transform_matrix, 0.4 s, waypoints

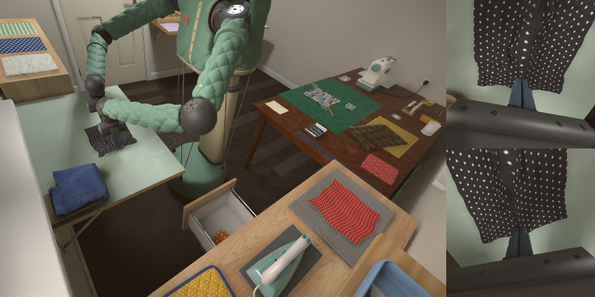R 643 -56 836, 0 0 -100, 100 -3 0, 2. L 649 144 836, 0 0 -100, -100 3 0, 2. Base. Camera 837 1038 1663, -53 -50 -69, -78 61 16
right matrix: 0.029 1.000 0.005 0.643 1.000 -0.029 0.001 -0.056 0.002 0.005 -1.000 0.836; gripper: 0.002
left matrix: -0.026 -1.000 -0.001 0.649 -1.000 0.026 0.000 0.144 0.000 0.001 -1.000 0.836; gripper: 0.002
base: 0.000 0.000 0.000

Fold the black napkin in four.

right matrix: 0.030 1.000 0.003 0.644 1.000 -0.030 0.003 -0.055 0.003 0.003 -1.000 0.880; gripper: 0.003
left matrix: -0.027 -1.000 -0.003 0.650 -1.000 0.027 0.001 0.145 -0.001 0.003 -1.000 0.880; gripper: 0.003
